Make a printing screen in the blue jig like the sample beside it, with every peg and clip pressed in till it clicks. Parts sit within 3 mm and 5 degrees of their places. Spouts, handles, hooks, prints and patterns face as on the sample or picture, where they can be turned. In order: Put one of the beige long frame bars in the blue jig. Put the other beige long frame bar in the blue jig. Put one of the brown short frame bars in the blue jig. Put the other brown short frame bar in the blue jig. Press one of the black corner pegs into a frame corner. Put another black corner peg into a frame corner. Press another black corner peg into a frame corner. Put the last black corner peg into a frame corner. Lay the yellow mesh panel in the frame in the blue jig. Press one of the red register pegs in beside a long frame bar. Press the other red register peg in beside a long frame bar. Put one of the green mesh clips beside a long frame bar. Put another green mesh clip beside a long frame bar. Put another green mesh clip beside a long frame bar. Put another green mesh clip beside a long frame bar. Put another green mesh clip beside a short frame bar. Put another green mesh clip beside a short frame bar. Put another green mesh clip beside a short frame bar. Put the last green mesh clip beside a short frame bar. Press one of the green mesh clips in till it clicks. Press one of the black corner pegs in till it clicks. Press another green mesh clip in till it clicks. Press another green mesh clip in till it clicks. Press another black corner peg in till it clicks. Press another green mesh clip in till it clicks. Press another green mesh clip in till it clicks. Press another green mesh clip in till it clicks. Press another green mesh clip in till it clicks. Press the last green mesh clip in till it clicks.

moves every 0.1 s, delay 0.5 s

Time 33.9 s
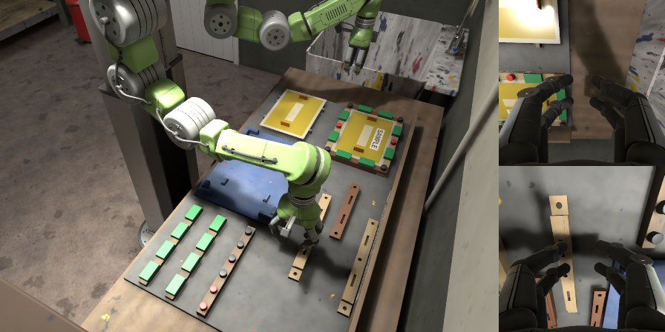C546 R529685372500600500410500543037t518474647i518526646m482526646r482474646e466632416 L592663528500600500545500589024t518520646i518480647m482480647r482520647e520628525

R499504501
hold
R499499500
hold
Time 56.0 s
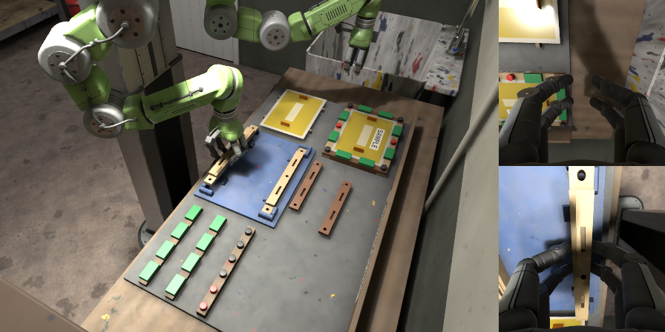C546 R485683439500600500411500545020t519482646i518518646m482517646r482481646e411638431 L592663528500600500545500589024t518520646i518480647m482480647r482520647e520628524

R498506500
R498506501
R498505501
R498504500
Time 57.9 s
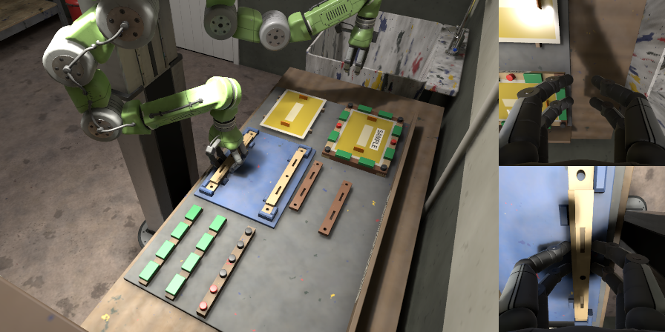C546 R485690439501600501410501543028t519478646i518521646m482520646r482477647e409641431 L592663528500600500545500589024t518520646i518480647m482480647r482520647e520628524

R541492487499501500500
R548497485
R551499484500501500500
R552499484500502500500
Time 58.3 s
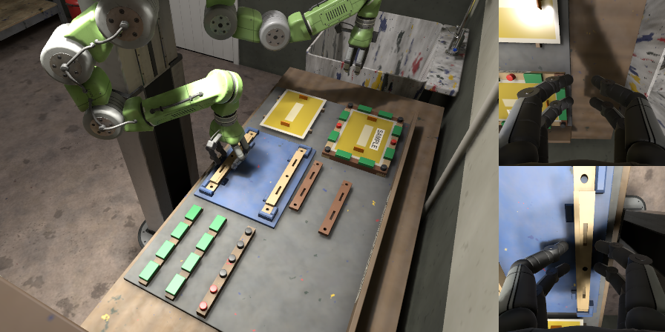C546 R487685439501600501409501542036t519474646i518526647m482526646r482474647e410640432 L592663528500600500545500589024t518520646i518480647m482480647r482520647e520628524

R551499484
R550500484
R551500484499501499500
R549500485
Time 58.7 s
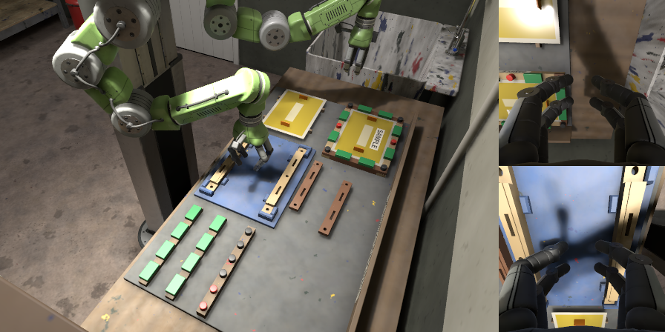C546 R502682434500600500410500543036t519474646i518527647m482526646r482474647e427640434 L592663528500600500545500589024t518520646i518480647m482480647r482520647e520628524

R540504488500501499500
R528508491
R514510495
R504509498
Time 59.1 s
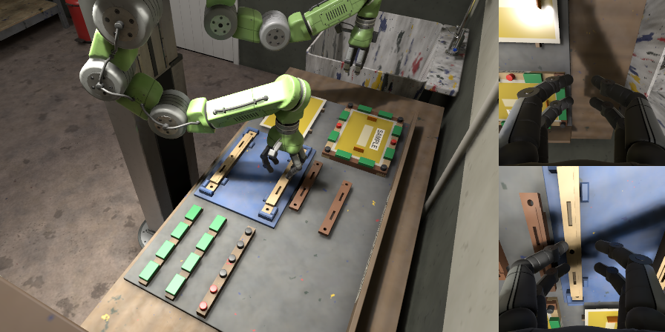C546 R527683426499600500411499545036t519474646i518526647m482526646r482474647e451640433 L592663528500600500545500589024t518520646i518480647m482480647r482520647e520628524

hold
R499501500
hold
hold
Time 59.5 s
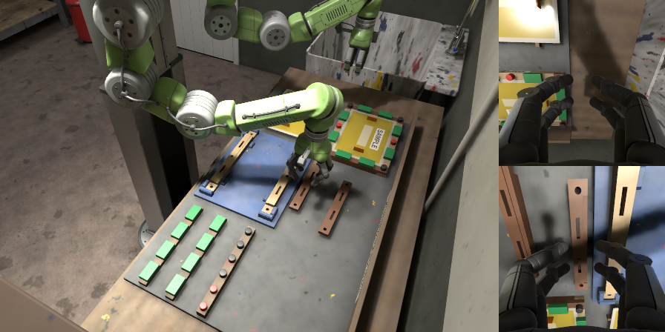C546 R543685421499600500411499546036t519474646i518526647m482526646r482474647e468638431 L592663528500600500545500589024t518520646i518480647m482480647r482520647e520628524

R499502499
R499505499500501499500
R499508499
R499510499
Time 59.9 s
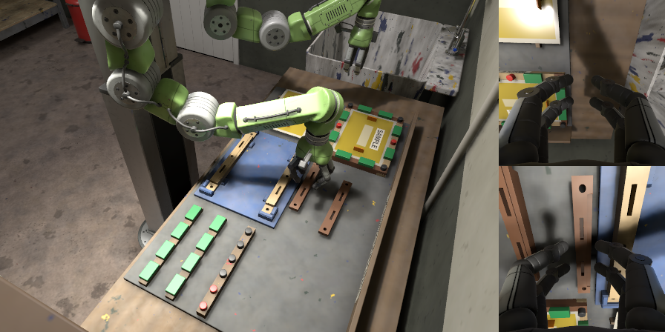C546 R543687421500600500411500546036t519474646i518526647m482526646r482474647e469640431 L592663529500600500545500589024t518520646i518480647m482480647r482520647e520628525

R500508499
R501504498
R503501497
R505500496
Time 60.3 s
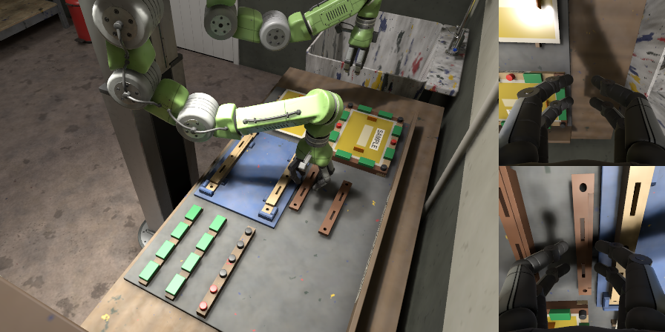C546 R544688421500600500412500547036t519474646i518526647m482526646r482474647e468640431 L592663528500600500545500589024t518520646i518480647m482480647r482520647e520628525

R505501497
R503503498
R501504498
R499503499
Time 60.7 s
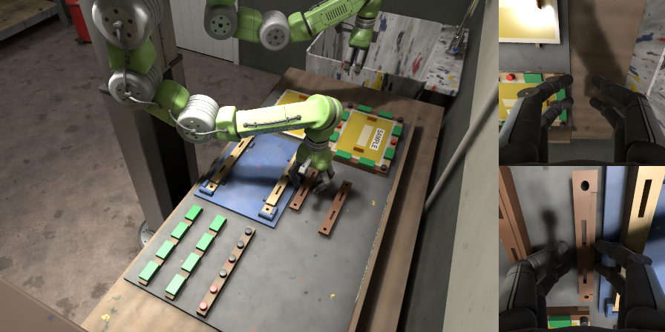C546 R544692421500600500412500547037t519474646i518527647m482526646r482474647e468642430 L592663528500600500545500589024t518520646i518480647m482480647r482520647e520628525

hold
hold
R499500500
hold
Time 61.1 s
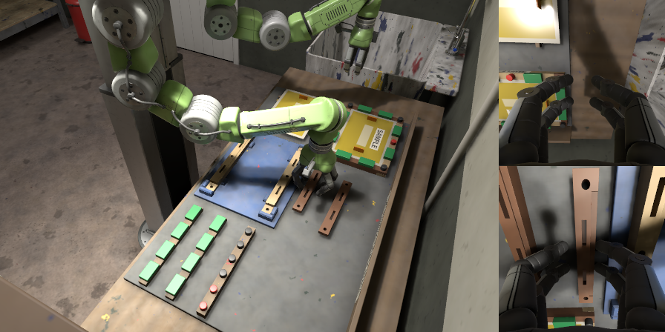C546 R546692420500600500412500547037t519474646i518527647m482526646r482474647e470641430 L592663528500600500545500589024t518520646i518480647m482480647r482520647e520628525

Rt500502500i500497500m500498500r500503500
Rt500504500i500494500m500495500r500505500
R499498500t500504500r500505500
R499499500t500504500i500494500m500495500r500505500
Rt500504500i500494500m500495500r500505500
Rt500504500i500494500m500495500r500505500
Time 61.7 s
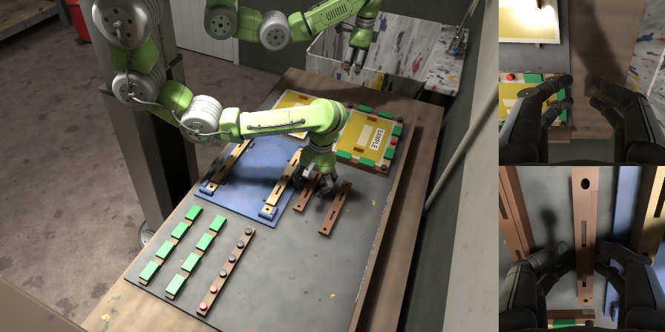C546 R547693420500600500412500547036t519474646i518526647m482526646r482474647e470642430 L592663528500600500545500589024t518520646i518480647m482480647r482520647e520628525

Rt500499500i500499499m500499500r500501499
Rt500507498i500488496m500490497r500511496
Rt500515494i500477490m500479491r500522491
Rt500521491i500470485m500471486r500530486
